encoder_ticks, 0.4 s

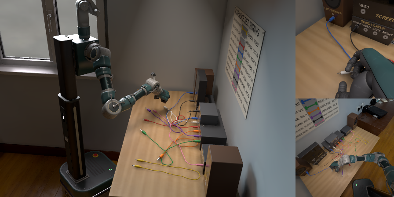R joints -24 40 23 120 50 -61 47, 423 -330 860, 19 51 -84, 85 -51 -12, 13, tips 18 27 106, 17 67 107, 6 44 74, -10 40 66, -21 39 60. Torso joints 709. Base. Camera -792 -1572 1767, 59 67 -46, 76 -65 2
1776,2507,2311,3415,2615,1351,2586,13,18,27,106,17,67,107,6,44,74,-10,40,66,-21,39,60,709,0,0,2048

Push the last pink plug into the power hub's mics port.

1638,2543,2363,3337,2936,1475,2121,13,17,27,106,18,67,107,6,43,74,-10,40,65,-21,39,59,709,0,0,2048
